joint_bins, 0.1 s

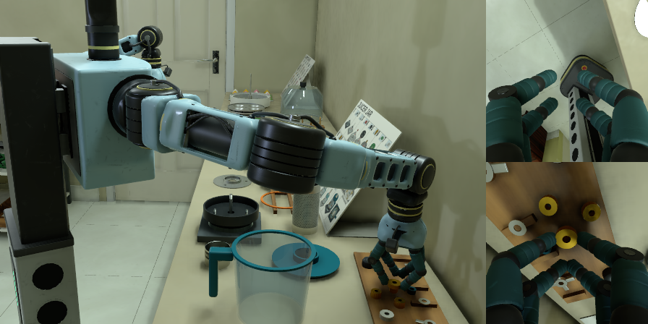R joints 89 77 -104 90 -88 70 72, 471 -449 40, 9 5 -99, -50 87 0, 19, tips 19 -18 131, 19 17 131, -19 6 131, -19 -6 131. L joints 125 106 -101 134 -80 113 -29, 289 391 216, 0 0 -100, 50 -86 0, 21, tips 18 19 131, 19 -19 131, -19 -19 131, -19 19 131. Torso joints 677. Base. Camera -199 -992 521, 48 82 -31, 87 -50 2

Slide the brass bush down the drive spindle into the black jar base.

129 129 129 129 128 130 128 8 128 128 128 128 128 128 128 128 128 128 128 128 128 128 128 128 128 128 128 49 128 128 128 128 128 128 128 128 128 128 128 128 128 128 128 128
